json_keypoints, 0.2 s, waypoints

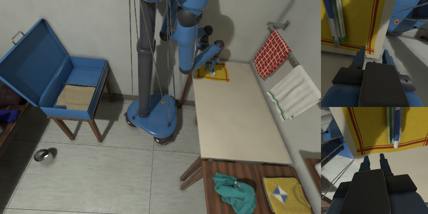R 389 60 367, 0 0 -100, 100 -1 0, 32. L 327 216 380, 0 0 -100, -100 1 0, 52. Base. Camera -56 -966 1215, 6 58 -81, 99 3 10
{"right": {"points": [388.7, 60.0, 487.3, 362.9, 60.0, 367.3, 414.4, 59.7, 367.2]}, "left": {"points": [326.6, 215.8, 499.9, 291.0, 216.1, 379.9, 362.7, 215.3, 380.0]}, "base": [0.0, 0.0, 0.000]}

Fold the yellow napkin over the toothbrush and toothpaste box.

{"right": {"points": [389.7, 60.7, 487.0, 363.6, 60.5, 367.1, 415.1, 60.1, 366.9]}, "left": {"points": [326.9, 216.3, 499.9, 291.3, 216.5, 379.8, 363.0, 215.7, 379.9]}, "base": [0.1, -0.1, 0.000]}
